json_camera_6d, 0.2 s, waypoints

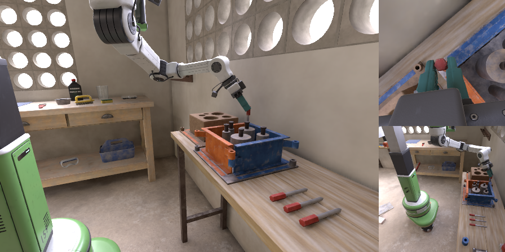R 258 -84 857, 59 80 13, -17 28 -95, 17. Base. Camera 335, -3 -96 -27
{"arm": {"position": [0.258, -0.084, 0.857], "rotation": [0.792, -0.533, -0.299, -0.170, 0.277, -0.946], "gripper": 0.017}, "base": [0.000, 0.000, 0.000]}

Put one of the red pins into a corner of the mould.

{"arm": {"position": [0.259, -0.058, 0.864], "rotation": [0.792, -0.533, -0.299, -0.170, 0.278, -0.945], "gripper": 0.000}, "base": [0.000, 0.000, 0.000]}
